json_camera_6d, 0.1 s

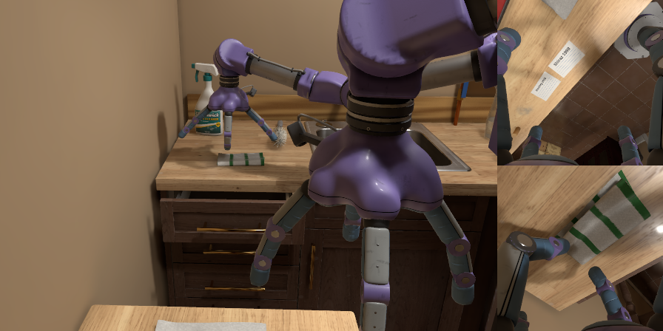R -67 -78 1409, -4 92 39, 2 39 -92, 46, tips 0 -33 179, 146 0 157, 0 32 179, -146 0 157. L 122 128 490, 0 92 39, 14 -38 91, 195, tips 0 110 179, 110 0 179, 0 -110 179, -110 0 179. Camera 1456, 0 -92 -39
{"right": {"position": [-0.067, -0.078, 1.409], "rotation": [0.999, 0.028, 0.038, 0.024, 0.391, -0.920], "gripper": 0.046, "thumb": [0.000, -0.033, 0.179], "index": [0.146, 0.000, 0.157], "middle": [0.000, 0.032, 0.179], "ring": [-0.146, 0.000, 0.157]}, "left": {"position": [0.122, 0.128, 0.490], "rotation": [-0.990, -0.056, 0.126, 0.138, -0.383, 0.913], "gripper": 0.195, "thumb": [0.000, 0.110, 0.179], "index": [0.110, 0.000, 0.179], "middle": [0.000, -0.110, 0.179], "ring": [-0.110, 0.000, 0.179]}}

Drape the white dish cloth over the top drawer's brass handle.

{"right": {"position": [-0.038, -0.082, 1.397], "rotation": [0.993, -0.021, 0.113, 0.112, 0.389, -0.915], "gripper": 0.047, "thumb": [0.000, -0.033, 0.179], "index": [0.145, 0.000, 0.158], "middle": [0.000, 0.032, 0.179], "ring": [-0.146, 0.000, 0.158]}, "left": {"position": [0.122, 0.128, 0.490], "rotation": [-0.990, -0.056, 0.126, 0.138, -0.382, 0.914], "gripper": 0.195, "thumb": [0.000, 0.110, 0.179], "index": [0.110, 0.000, 0.179], "middle": [0.000, -0.110, 0.179], "ring": [-0.110, 0.000, 0.179]}}
